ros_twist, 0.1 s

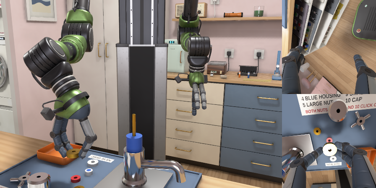R 647 -142 88, 0 0 -100, -39 -92 0, 27, tips 0 -22 144, 12 22 147, -12 22 147. L 254 220 84, 44 0 -90, -90 0 -44, 126, tips 0 75 145, 12 -74 147, -12 -74 147. Base. Camera 1268 41 375, -97 -3 -22, -3 100 0

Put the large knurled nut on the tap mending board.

right_twist: {linear: {x: 0.004, y: 0.005, z: -0.100}, angular: {x: 0.00, y: 0.00, z: 0.00}}
right_gripper: {position: 0.012}
right_thumb: {thumb_x: 0.000, thumb_y: 0.000, thumb_z: 0.000}
right_index: {index_x: 0.000, index_y: 0.000, index_z: 0.000}
right_middle: {middle_x: 0.000, middle_y: 0.000, middle_z: 0.000}
left_twist: {linear: {x: 0.000, y: 0.000, z: 0.000}, angular: {x: 0.00, y: 0.00, z: 0.00}}
left_gripper: {position: 0.126}
left_thumb: {thumb_x: 0.000, thumb_y: 0.000, thumb_z: 0.000}
left_index: {index_x: 0.000, index_y: 0.000, index_z: 0.000}
left_middle: {middle_x: 0.000, middle_y: 0.000, middle_z: 0.000}
cmd_vel: {linear: {x: 0.000, y: 0.000}, angular: {z: 0.00}}
